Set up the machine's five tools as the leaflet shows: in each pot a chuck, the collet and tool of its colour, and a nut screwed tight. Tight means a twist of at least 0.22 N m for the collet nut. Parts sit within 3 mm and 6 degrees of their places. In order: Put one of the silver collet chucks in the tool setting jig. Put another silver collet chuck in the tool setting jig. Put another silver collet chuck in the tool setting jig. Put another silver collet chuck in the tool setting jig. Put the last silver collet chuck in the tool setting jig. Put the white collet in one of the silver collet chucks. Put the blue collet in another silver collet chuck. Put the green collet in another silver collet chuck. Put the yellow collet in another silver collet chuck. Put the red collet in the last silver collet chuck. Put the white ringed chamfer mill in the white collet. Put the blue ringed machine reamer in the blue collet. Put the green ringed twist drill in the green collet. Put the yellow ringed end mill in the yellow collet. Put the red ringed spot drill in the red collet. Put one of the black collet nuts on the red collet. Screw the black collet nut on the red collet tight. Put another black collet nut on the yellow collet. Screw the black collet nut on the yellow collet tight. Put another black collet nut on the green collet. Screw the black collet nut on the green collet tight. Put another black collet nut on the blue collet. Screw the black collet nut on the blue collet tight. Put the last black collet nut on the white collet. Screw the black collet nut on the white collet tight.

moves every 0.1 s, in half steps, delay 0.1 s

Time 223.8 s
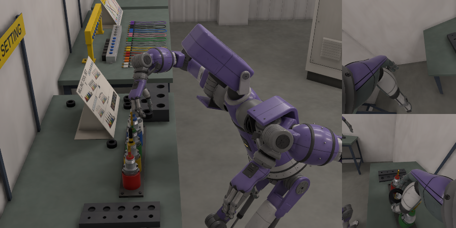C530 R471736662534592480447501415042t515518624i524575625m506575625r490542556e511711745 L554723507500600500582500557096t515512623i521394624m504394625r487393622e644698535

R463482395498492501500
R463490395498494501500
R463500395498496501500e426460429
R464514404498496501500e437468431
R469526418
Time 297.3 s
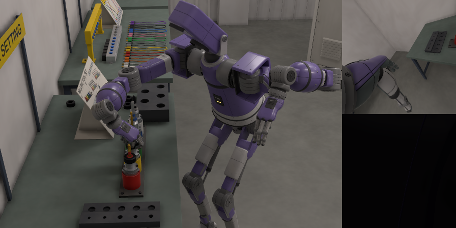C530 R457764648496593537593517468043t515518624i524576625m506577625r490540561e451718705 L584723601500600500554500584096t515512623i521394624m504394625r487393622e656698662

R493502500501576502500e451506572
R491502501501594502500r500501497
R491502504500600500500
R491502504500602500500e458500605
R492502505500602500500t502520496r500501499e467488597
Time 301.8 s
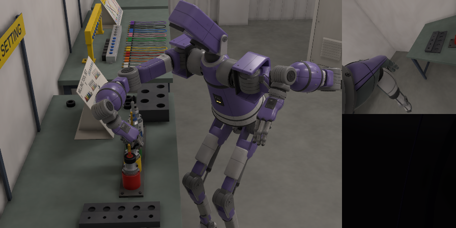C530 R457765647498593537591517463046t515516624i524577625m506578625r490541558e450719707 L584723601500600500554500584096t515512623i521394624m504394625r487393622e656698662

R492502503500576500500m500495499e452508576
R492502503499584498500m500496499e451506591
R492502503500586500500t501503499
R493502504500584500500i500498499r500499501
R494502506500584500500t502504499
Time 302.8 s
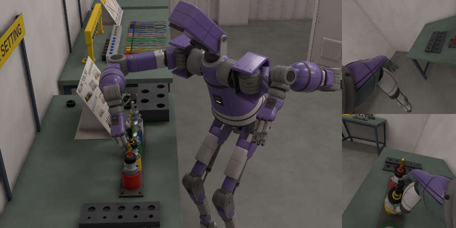C530 R456765648537593506471517406042t511518624i524576625m506575625r490542559e435716744 L584723602500600500554500584096t515512623i521394624m504394625r487393622e656698662

R505500504500586500500t512543484i497477494m500481493r500501498
R508502502500584500500t515542484i497477494
R509502499498580501500t518542483i496475493m499480493e503496475
R509502496498566501500t522541484m499479493
R507500496500546500500t524540484r500500499
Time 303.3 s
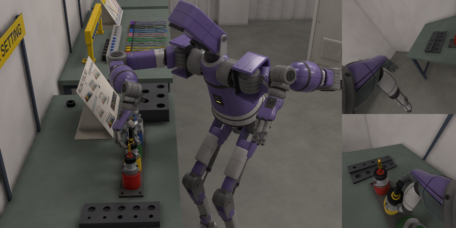C530 R456765650531593479415517451032t503524622i525573625m505571624r490543557e435715743 L584722602500600500554500584096t515512623i521394624m504394625r487393622e656698662

R510502489500524500500t515538486i497479494m500483493
hold
Rt515540484i497475493m500481493
hold
Rt513525492i498484496m501488496
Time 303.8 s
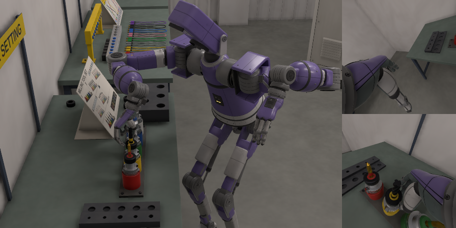C530 R455765650526593475408517466020t499533620i523570625m504565623r490543556e435715741 L584722602500600500554500584096t515512623i521394624m504394625r487393622e656698662

Rt504494503i500500499m500502500
Rt496474508i501508501m500507501
Rt496473508i501509501m499507501
Rt499473509i501507501m500506501
Rt501473508i500505500m500504500
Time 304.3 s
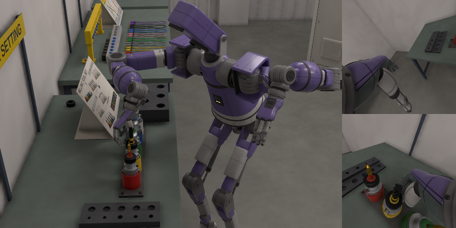C530 R454764649526593474408516465003t499551612i523572625m505567623r490543556e435715740 L584723601500600500554500584096t515512623i521394624m504394625r487393622e656698662

R521504496t502463510i500507501m500508501r500499502
Rt513450510i500510500m501512501r500499505
Rt514446510i500507500m501509501r500499505
Rt517440508i500503500m501506501r500499505
R533510496t528438504i500498500m501502501r500499505
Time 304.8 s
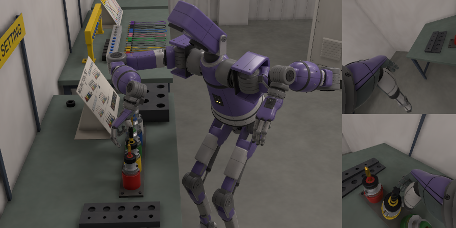C530 R452763649526593474408516465025t499541615i523583625m505580625r490542560e435715741 L583723602500600500554500584096t515512623i521394624m504394625r487393622e656698662

Rt530441502i500498500r500499505
Rt515493499
Rt496521504
Rt491525505
Rt494519502
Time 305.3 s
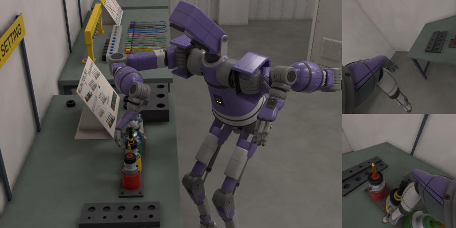C530 R457765648527593474408517464068t522498624i523581625m506581625r490540566e436715739 L584723601500600500554500584096t515512623i521394624m504394625r487393622e656698662

Rt495510500
hold
hold
hold
R500500500500494500500
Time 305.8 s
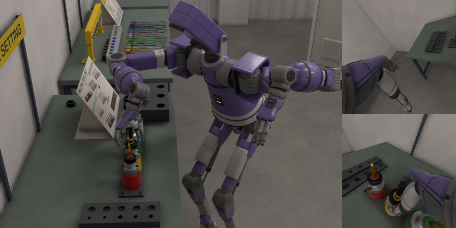C530 R457765649527593474408517464054t515512625i523581625m506581625r490540566e436715739 L584723601500600500554500584096t515512623i521394624m504394625r487393622e656698662

R499500498500480500500
R499500498500462500500
R498500497499442498500
R497500495499430498500t500503500i500496500m500496500e496492527
R497500495500424500500t500504500i500495500m500495500
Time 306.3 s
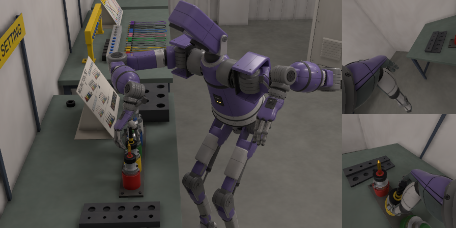C530 R457765648535593485425518436054t515512625i523581625m506581625r490540566e435715745 L584723601500600500554500584096t515512623i521394624m504394625r487393622e656698662

R498498497500426500500t500504500i500495500m500495500
R500500496499440498500t500504500i500495500m500495500
R501500497499458498500t500499500i500496500m500499500
R500500500500480500500t500509499m500496499r500500499
R502500499500494500500t501523495i499491498m500491497r500500497
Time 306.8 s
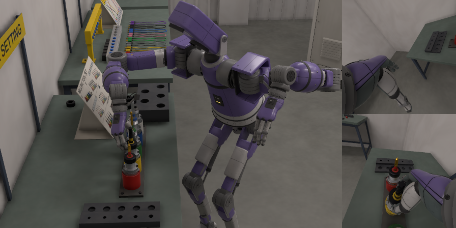C530 R456765648538593504467517407047t515514625i524576625m506576626r490540566e435716744 L584723601500600500554500584096t515512623i521394624m504394625r487393622e656699662

Rt503534491i499484497m500485495
Rt503534490i499484496m500485495r500500497
R500500500500504500500t504535490i498482496m500483495r500500497
R501500502500518500500
R501500502500532500500t504534490i498482496m499483495r500500497
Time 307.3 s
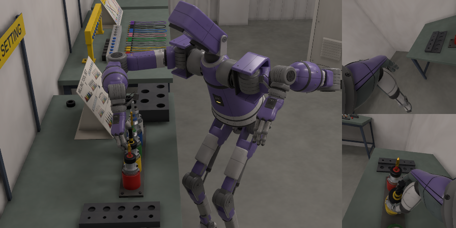C530 R456765648538593504466517408042t514517624i524575625m507575625r490541561e435716744 L584723601500600500554500584096t515512623i521394624m504394625r487393622e656699662

R501500502500538500500r500500497
R499500503500534500500t509534490
R498502501500520500500m499482494r500501497
Rt514534490
hold
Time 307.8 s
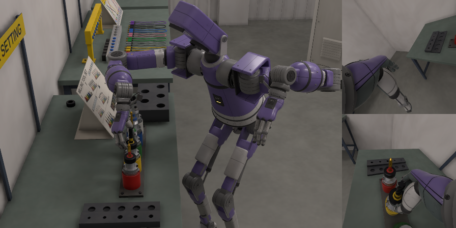C530 R456764648538592494445517419040t508518624i525574625m506574625r490541557e435716746 L584723601500600500554500584096t515512623i521394624m504394625r487393622e656699662

Rt514534490r499501499
Rt510523495i497489498m500489497r500501500
Rt502505500i499497500m500497500r500500501
Rt500499500i500501500m500501500r501499501
R503502498t500499500i500501500m500502500r500499500
Rt500499500i500502500m500502500
Rt501499500i500503500m500503500
Rt503494500i500507500m500507500r500500502
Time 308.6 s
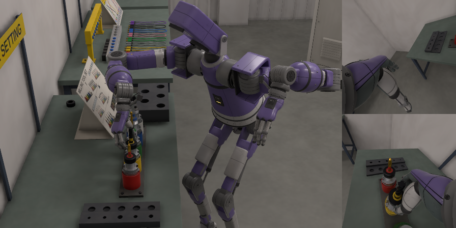C530 R456765648538592494444517419046t508515624i525576625m506577625r490541557e435716745 L584723601500600500554500584096t515512623i521394624m504394625r487393622e656699662

R500500500t505494500i499506500m500508500r500499505
Rt505496500i499503500m500504500r500499506
Rt504500500m501500500r500499506
Rm500498500r500500505
hold
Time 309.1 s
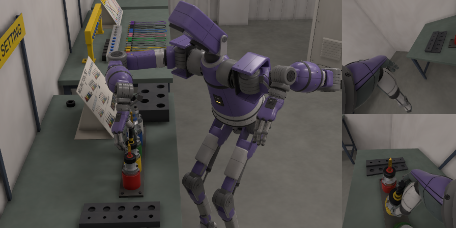C530 R456765648538592494444517419058t514510624i524582625m506584625r490540563e435716746 L584723601500600500554500584096t515512623i521394624m504394625r487393622e656699662

R500492500t501497500i499504500m500503500
R500472500501496502500m500504500e500480500
R500448500501492502500e500470500
R499428498500488500500e500466500
R500416500500486500500
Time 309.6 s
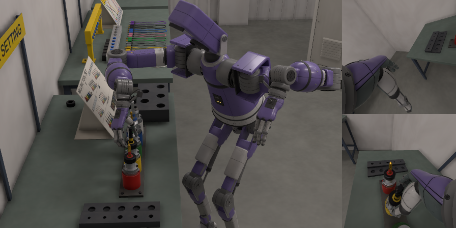C530 R456757648537593496447517417063t515508624i523586625m506586625r490540566e435710745 L584723601500600500554500584096t515512623i521394624m504394625r487393622e656698662

R499408503500486500500
R498414516500488500500
R489434550
R481452586497498499500
R477472605
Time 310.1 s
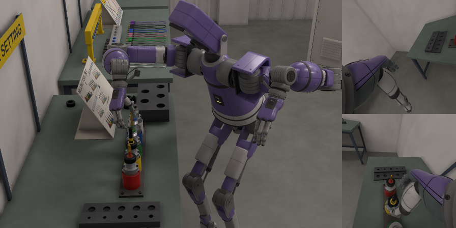C530 R455736655537593498455516412063t515508624i523586625m506586625r490540566e435704754 L584723601500600500554500584096t515512623i521394624m504394625r487393622e656698662

R478488609497500499500e509504611
R477500612e518508617
R478506609497500499500e529512615
R478508607
R478512609497500499500
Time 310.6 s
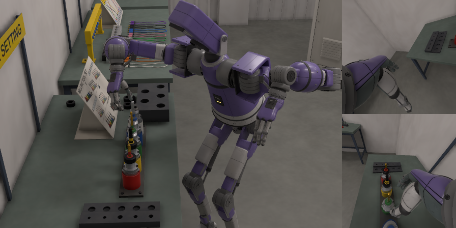C530 R449734685537593495455513412063t515508624i523586625m506586625r490540566e441707785 L584723601500600500554500584096t515512623i521394624m504394625r487393622e656698662

R479516608497500499500
R478518609497500499500
R478518609
R479522608497500499500e575516583
R480524606497500499500
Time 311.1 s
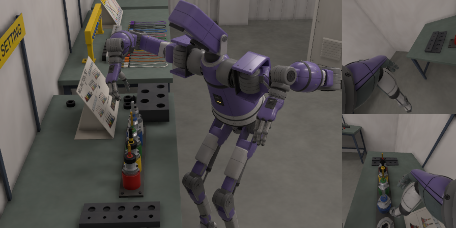C530 R443738714537593492455510411063t515508624i523586625m506586625r490540566e459711811 L584723601500600500554500584096t515512623i521394624m504394625r487393622e656698662

R479526608497500499500
R481526607497498499500
R480528606496498500500
R481532603e565520534
R480536606498500501500
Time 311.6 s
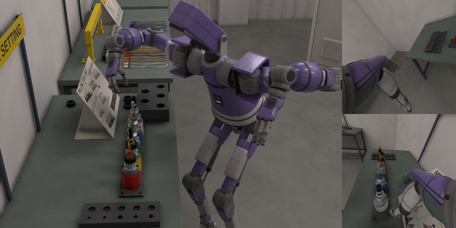C530 R437745743537592488455506411063t515508624i523586625m506586625r490540566e480715825 L584723601500600500554500584096t515512623i521394624m504394625r487393622e656698662

R482538605498500501500
R482542605497500499500
R485544598497500499500
R484548601498500501500
R485552595498500501500e521520503
